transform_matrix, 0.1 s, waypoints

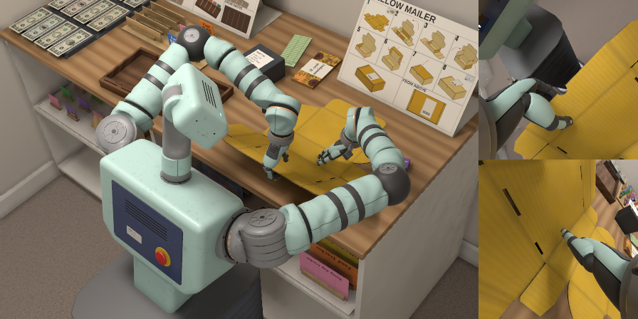R 560 -108 820, 1 -31 -95, 0 95 -31, 24, tips 47 87 62, 22 118 85, 3 130 84. L 393 -23 920, 47 1 -88, 88 0 47, 30, tips 13 -18 105, 18 -59 105, 4 -60 105. Base. Camera -508 -832 2230, 47 50 -72, 67 -74 -8
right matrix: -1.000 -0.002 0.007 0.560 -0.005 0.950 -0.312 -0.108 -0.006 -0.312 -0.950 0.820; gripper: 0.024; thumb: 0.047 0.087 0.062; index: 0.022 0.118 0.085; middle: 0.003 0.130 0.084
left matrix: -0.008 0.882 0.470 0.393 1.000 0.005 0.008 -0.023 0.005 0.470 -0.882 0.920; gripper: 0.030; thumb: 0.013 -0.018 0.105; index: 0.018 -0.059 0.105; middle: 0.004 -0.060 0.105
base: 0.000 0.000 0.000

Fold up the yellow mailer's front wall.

right matrix: -1.000 -0.007 0.005 0.559 -0.008 0.940 -0.342 -0.109 -0.003 -0.342 -0.940 0.815; gripper: 0.009; thumb: 0.047 0.087 0.063; index: 0.022 0.120 0.081; middle: 0.004 0.121 0.093
left matrix: -0.007 0.873 0.487 0.380 1.000 0.005 0.006 -0.022 0.003 0.487 -0.873 0.903; gripper: 0.029; thumb: 0.013 -0.017 0.104; index: 0.018 -0.059 0.106; middle: 0.004 -0.061 0.106
base: 0.001 0.000 0.000
